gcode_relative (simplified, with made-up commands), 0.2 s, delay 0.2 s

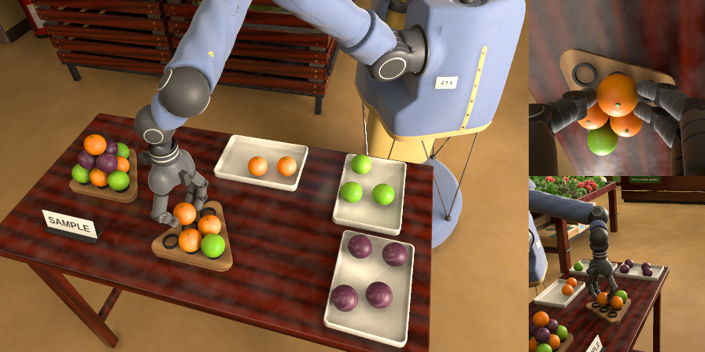R 551 -893 92, 1 0 -100, -73 68 -1, 46, tips 0 -35 176, 15 33 178, -15 33 178. Base. Camera 1162 -739 833, -68 5 -73, 13 99 -6

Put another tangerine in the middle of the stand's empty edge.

G91 G1 X0.2 Y-0.3 Z-6.8 A0.0 B0.0 C0.0 S31.2
